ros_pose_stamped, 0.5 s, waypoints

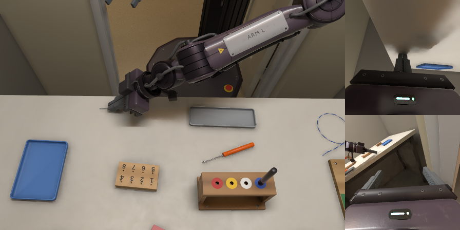R 338 -85 8, 87 45 -20, 37 -86 -34, 110. L 576 267 17, 59 -40 -70, 56 83 0, 1. Camera 714 679 721, -32 -37 -87, -81 59 5
right_pose: {position: {x: 0.3377, y: -0.0850, z: 0.0085}, orientation: {x: -0.774, y: -0.050, z: -0.577, w: 0.256}}
right_gripper: {position: 0.1100}
left_pose: {position: {x: 0.5756, y: 0.2666, z: 0.0165}, orientation: {x: 0.269, y: 0.881, z: -0.114, w: 0.371}}
left_gripper: {position: 0.0007}

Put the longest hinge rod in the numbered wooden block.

right_pose: {position: {x: 0.3373, y: -0.0850, z: 0.0087}, orientation: {x: -0.773, y: -0.050, z: -0.578, w: 0.257}}
left_pose: {position: {x: 0.5811, y: 0.2931, z: 0.0529}, orientation: {x: 0.100, y: 0.917, z: -0.148, w: 0.358}}
left_gripper: {position: 0.0005}
